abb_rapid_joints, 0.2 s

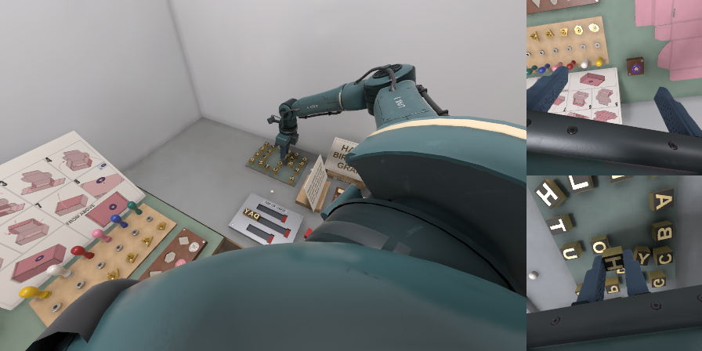R joints 88 65 -119 72 -81 60 -14, 462 -500 74, 1 -1 -100, 33 -95 1, 23. L joints -28 123 35 93 119 -91 21, 433 392 400, 0 0 -100, 0 100 0, 110. Torso joints 469. Base. Head -41 49. Camera 88 -51 594, 49 -43 -75, -66 -75 0
T_ROB_R: MoveAbsJ [87.9,64.6,-119.4,71.9,-80.8,59.7,-13.9], vmax, fine, tool0;
T_ROB_R: g_MoveTo 23.1;
T_ROB_L: MoveAbsJ [-27.6,122.8,34.9,93.4,118.7,-90.9,21.1], vmax, fine, tool0;
T_ROB_L: g_MoveTo 110.0;
Set_torso [469.1];
Set_base [0.0,0.0,0.0];
Set_head [-41.0,49.0];

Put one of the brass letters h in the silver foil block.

T_ROB_R: MoveAbsJ [90.7,68.9,-120.9,87.1,-88.4,59.6,-1.2], vmax, fine, tool0;
T_ROB_R: g_MoveTo 0.1;
T_ROB_L: MoveAbsJ [-27.6,122.7,34.9,93.5,118.7,-91.0,21.1], vmax, fine, tool0;
